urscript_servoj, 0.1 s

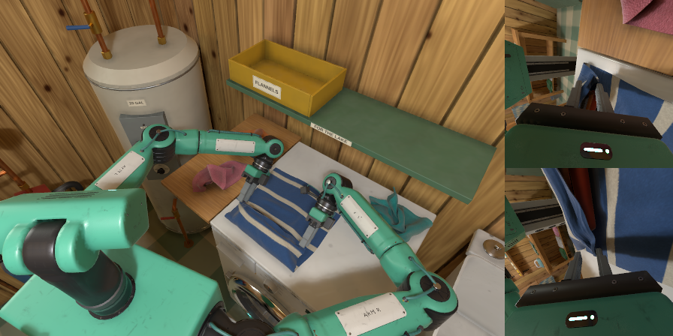R joints 77 50 -87 95 -56 107 -25, 464 -259 43, -72 20 -67, 64 -19 -75, 28. L joints 91 2 -107 61 131 -112 -47, 536 -8 57, -71 22 -67, 64 -19 -74, 28. Torso joints 579. Base. Camera 11 -306 899, 59 29 -75, 41 -91 -3
servoj([1.3463, 0.8767, -1.5230, 1.6548, -0.9825, 1.8607, -0.4304]) # right
rq_move(189) # right
servoj([1.5847, 0.0289, -1.8659, 1.0607, 2.2779, -1.9549, -0.8160]) # left
rq_move(191) # left
set_torso([0.579])
set_base([0.000, 0.000, 0.0000])

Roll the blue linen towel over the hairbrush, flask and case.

set_base([0.000, 0.000, 0.0005])
